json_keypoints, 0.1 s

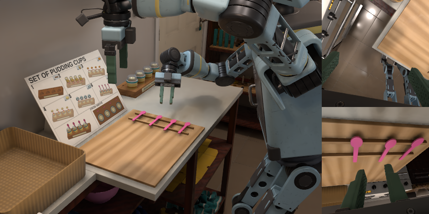R 431 -131 955, -2 70 -72, -100 -4 -2, 30. L 507 362 1255, 0 0 -100, 0 -100 0, 110. Base. Camera 290 1198 1560, 11 -90 -43, -99 -13 2
{"right": {"points": [433.7, -214.9, 1040.7, 456.1, -130.2, 955.1, 406.5, -132.4, 954.3]}, "left": {"points": [507.2, 362.1, 1375.4, 507.0, 297.2, 1255.4, 507.1, 427.2, 1255.4]}, "base": [0.0, 0.0, 0.000]}

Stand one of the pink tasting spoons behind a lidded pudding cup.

{"right": {"points": [385.6, -204.8, 1023.1, 419.7, -116.4, 945.4, 370.2, -112.0, 944.5]}, "left": {"points": [507.1, 362.1, 1375.5, 507.0, 297.2, 1255.5, 507.0, 427.2, 1255.6]}, "base": [0.0, 0.1, 0.000]}
